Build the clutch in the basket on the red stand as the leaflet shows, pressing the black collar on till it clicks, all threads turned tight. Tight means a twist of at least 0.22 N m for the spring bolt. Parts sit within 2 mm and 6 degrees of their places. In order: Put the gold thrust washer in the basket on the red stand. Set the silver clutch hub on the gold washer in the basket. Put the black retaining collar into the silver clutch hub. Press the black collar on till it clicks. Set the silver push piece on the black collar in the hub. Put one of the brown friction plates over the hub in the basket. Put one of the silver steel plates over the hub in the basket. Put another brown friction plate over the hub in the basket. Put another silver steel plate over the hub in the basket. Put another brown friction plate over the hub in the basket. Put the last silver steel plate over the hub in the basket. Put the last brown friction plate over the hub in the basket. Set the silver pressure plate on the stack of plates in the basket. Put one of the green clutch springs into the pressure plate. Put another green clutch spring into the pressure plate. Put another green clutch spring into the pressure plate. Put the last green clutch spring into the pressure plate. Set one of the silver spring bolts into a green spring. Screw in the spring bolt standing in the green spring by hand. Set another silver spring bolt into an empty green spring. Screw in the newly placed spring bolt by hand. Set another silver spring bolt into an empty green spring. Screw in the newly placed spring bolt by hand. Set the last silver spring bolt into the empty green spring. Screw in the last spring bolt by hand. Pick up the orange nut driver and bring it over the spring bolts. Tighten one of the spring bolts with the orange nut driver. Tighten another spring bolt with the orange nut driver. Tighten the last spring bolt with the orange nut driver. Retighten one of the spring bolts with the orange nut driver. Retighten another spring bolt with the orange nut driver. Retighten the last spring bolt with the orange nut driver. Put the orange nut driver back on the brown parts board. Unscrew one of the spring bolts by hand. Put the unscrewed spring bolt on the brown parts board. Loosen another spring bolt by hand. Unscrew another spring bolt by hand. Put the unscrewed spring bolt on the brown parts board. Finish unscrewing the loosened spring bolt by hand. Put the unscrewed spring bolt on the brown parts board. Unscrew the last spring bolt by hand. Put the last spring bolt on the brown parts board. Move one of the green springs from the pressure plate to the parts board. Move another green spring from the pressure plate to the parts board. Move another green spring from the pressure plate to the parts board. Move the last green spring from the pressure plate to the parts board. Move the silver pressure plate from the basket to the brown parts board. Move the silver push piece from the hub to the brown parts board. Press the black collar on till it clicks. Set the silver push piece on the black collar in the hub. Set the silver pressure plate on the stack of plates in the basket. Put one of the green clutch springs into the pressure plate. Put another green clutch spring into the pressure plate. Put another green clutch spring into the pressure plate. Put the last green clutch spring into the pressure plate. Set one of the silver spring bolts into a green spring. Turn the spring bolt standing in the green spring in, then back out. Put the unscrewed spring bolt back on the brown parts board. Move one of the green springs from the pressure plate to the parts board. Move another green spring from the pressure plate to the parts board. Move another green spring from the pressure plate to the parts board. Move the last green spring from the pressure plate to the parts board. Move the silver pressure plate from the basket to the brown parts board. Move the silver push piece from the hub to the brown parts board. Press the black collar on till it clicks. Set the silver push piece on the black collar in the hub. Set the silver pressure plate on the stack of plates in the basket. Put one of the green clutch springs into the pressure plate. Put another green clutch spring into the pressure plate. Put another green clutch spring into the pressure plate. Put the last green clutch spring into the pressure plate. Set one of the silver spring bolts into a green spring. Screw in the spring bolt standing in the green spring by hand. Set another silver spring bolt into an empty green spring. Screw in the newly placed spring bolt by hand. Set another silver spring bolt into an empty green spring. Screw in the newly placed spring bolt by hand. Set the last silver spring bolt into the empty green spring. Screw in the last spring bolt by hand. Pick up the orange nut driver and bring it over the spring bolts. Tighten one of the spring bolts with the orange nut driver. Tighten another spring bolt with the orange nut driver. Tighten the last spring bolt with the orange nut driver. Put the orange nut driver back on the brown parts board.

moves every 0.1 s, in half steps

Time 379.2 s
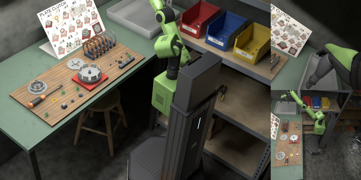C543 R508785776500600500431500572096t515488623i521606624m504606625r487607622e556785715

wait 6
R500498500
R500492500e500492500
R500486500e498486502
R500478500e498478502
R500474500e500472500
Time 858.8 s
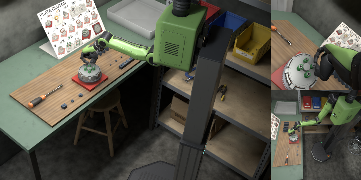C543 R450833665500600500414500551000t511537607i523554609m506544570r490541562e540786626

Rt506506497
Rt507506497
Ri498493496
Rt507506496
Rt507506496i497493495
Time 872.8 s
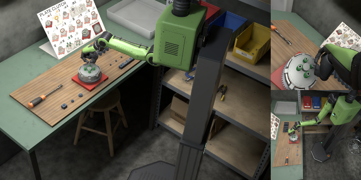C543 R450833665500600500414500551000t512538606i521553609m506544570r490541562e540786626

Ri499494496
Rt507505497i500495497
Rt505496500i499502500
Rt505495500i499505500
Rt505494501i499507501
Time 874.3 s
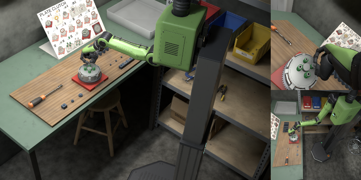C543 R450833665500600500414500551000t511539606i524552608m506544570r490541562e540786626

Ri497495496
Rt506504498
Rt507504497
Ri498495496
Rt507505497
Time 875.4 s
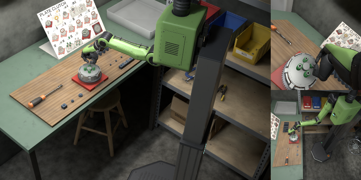C543 R450833664500600499414500551002t517534606i519558609m506544570r490541562e540786626

Rt494499500i507500499
Rt491501500i509497499
Rt493503500i506496500
Rt498504500i501495500
Rt503507499i496493498
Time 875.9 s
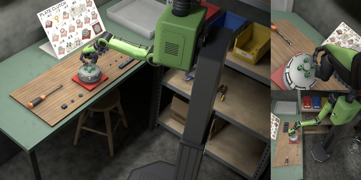C543 R450833664500600500414500551000t509535606i527555608m506544570r490541562e540786626

Rt506509497i494491496
Rt506506498
hold
Rt507506497i498493496
hold
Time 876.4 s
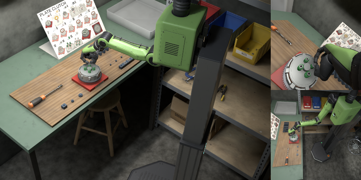C543 R450833664500600500414500551000t512536607i523554609m506544570r490541562e540786626

Rt506506496i497493496
Rt506507495i497493495
Rt506507495i497493495
Rt506508495
Ri500493496
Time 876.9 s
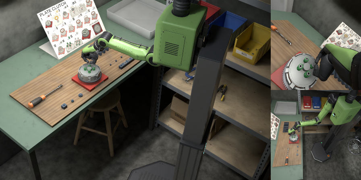C543 R450833664500600500414500551000t516535607i519554609m506544570r490541562e540786626

Rt503500499i500501499
Rt503498499i500504500
Ri499505499
Rt498498500i501504500
Rt494499500i505501500
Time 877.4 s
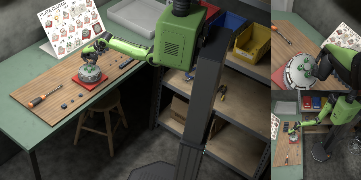C543 R450833664500600500414500551003t518533606i518559608m506544570r490541562e540786626

R500498502t491501500i508498500
Rt491502500i507496500
Rt496503500i503495500
Rt501506499i498493498
Rt506508498i495491497
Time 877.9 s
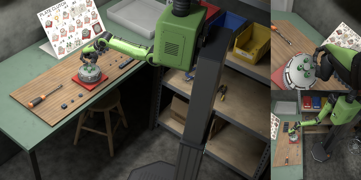C543 R450833664500600500414500551000t509536606i526553608m506544570r490541562e540786626

Rt507507498i496493497
Rt505504499
hold
Rt504501499i498498498
Rt505501498
Ri498498498
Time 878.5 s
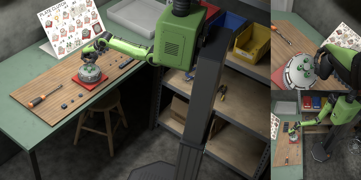C543 R450833664500600500414500551000t514541605i522549606m506544570r490541562e540786626

Rt505502499i499499499
Ri499499499
hold
Rt502495501i498505502
Ri498507502
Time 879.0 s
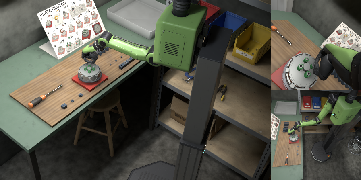C543 R450833664500600500414500551000t517539605i520551607m506544570r490541562e540786626

Rt502494501i498509502
Rt500496500i500507501
Rt496498500i504503500
Rt492500500i507499500
Rt491501501i508496500
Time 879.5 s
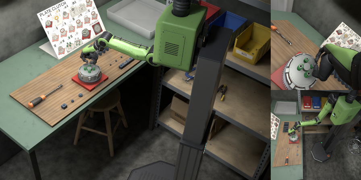C543 R450833664500600500414500551003t514533606i522559608m506544570r490541562e540786626

Rt494502501i505496500
Rt499504500i500494499
Rt504508498i496492497
Rt506509497i494491496
Rt506505498i496494497
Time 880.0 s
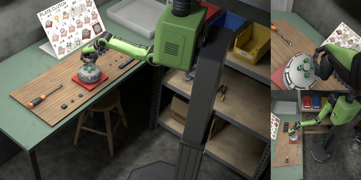C543 R450832664500600500414500551000t512541605i523549606m506544570r490541562e540786626

Ri498498499
hold
Rt504502499
Ri499499499
Rt505502498
